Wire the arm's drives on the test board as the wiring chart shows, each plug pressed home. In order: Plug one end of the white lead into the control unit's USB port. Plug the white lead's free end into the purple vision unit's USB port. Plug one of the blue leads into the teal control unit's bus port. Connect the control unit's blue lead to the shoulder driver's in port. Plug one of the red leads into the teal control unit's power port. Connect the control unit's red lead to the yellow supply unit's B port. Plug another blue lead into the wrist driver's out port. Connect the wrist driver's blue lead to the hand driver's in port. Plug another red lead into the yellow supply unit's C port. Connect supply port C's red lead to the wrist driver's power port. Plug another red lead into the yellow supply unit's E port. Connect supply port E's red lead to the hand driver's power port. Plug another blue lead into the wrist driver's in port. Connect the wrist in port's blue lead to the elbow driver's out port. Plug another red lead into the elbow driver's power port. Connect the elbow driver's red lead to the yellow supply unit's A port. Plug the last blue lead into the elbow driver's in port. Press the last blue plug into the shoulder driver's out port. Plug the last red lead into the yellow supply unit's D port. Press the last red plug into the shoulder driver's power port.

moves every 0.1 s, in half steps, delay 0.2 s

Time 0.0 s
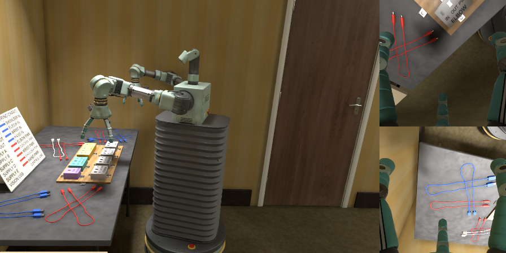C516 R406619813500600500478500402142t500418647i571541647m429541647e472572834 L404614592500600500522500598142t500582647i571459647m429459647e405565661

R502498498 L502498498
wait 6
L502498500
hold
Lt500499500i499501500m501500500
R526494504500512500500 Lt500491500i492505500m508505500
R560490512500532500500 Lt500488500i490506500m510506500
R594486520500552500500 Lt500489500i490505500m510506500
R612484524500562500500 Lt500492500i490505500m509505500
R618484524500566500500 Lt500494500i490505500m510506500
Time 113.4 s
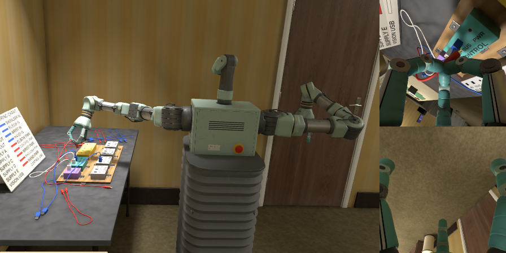C516 R656610634500600500492500600142t500418647i571541647m429541647e688580578 L357645637477583449536555575001t500509630i508498634m492499634e437597646

hold
hold
hold
L500500498
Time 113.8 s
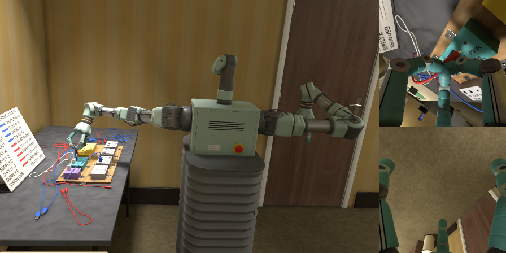C516 R656609634500600500492500600142t500418647i571541647m429541647e688580578 L356651638477583449535556575001t500509630i508498634m492499634e436600644

L500508500
L500518504
L500520504
L498516502500502498500i487505491
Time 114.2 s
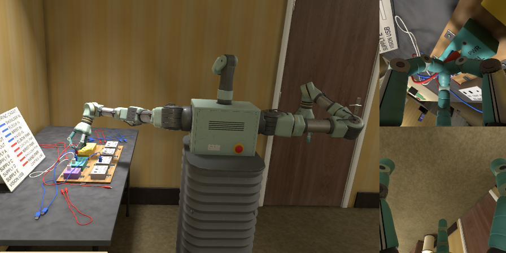C516 R656610634500600500492500600142t500418647i571541647m429541647e688580578 L356652638477583449535556575001t500509630i508498634m492499634e436601644

L500510498
L502508494
L504506492
L502504490
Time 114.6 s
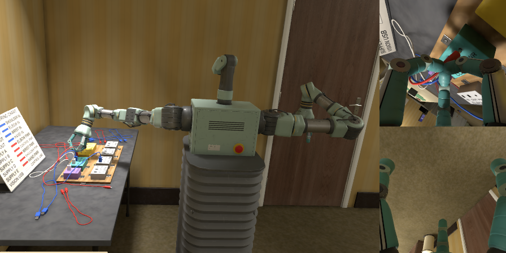C516 R656610634500600500491500600142t500418647i571541647m429541647e688580578 L356655639477583449536556574001t500509630i508498634m492499634e434602643

L502504490
L502504492
L500504494
L500506498t500497498
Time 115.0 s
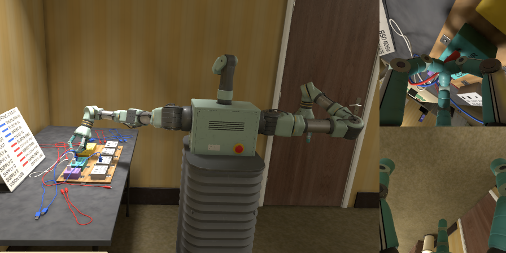C516 R656610634500600500491500600142t500418647i571541647m429541647e688580578 L356657638477583449536556574001t500509630i508498634m492499634e435603643

L502504502
L504504506500500500500
L506502510
L506502514
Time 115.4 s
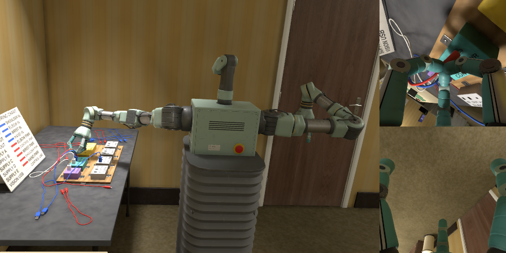C516 R656610634500600500491500600142t500418647i571541647m429541647e688580578 L356657637477583449536556574001t500509630i508498634m492498634e435604643

L508504516
L506504514502500498500i487505491
L504506510514500494500
L502506504526500490500
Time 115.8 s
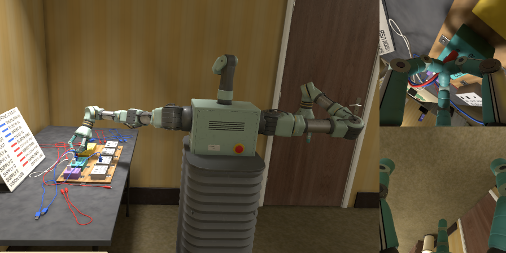C516 R656610634500600500491500600142t500418647i571541647m429541647e688580578 L357657639477582448536557574001t500509630i508498634m492498634e435603643

L500506500534500486500
L500504500536502484500m514505490
L500504500536502484500
L500506500536500484500
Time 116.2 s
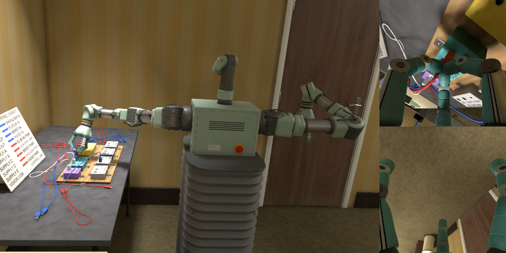C516 R657610634500600500491500600142t500418647i571541647m429541647e688580578 L358657640481589458538546580001t500509630i508497634m491498634e435601644

L498506500536500484500
L498506498536500484500
L498506498536500484500
L500504498534500484500
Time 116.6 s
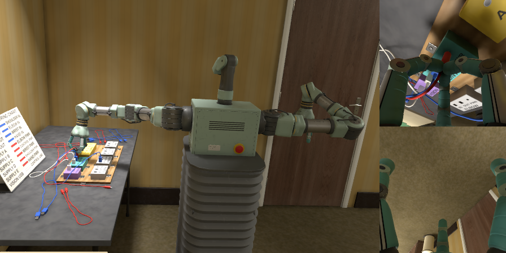C516 R657610634500600500492500600142t500418647i571541647m429541647e688580578 L358657640490597479542523588002t500509630i508498634m491498634e433596643

L500504500524500488500
hold
hold
L502504504502502500500
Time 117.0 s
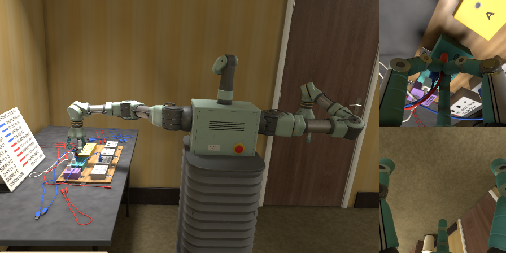C516 R656610634500600500491500600142t500418647i571541647m429541647e688580578 L358657640499600498543502590002t500509630i508498634m491499634e428591639

hold
hold
hold
L500506502t500494496i482507487m518507487
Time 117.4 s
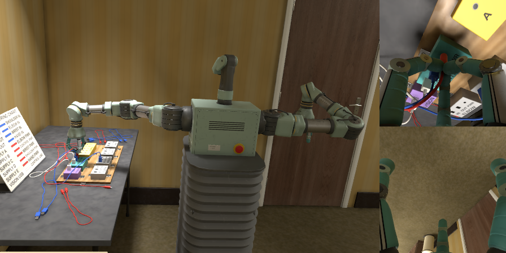C516 R656610634500600500491500600142t500418647i571541647m429541647e688580579 L358657640499600500543501590002t500509631i508498634m491499634e428591639

L500508504t500493495i481508485m519507485
L500510504
L500512504
L500516504
L500520504
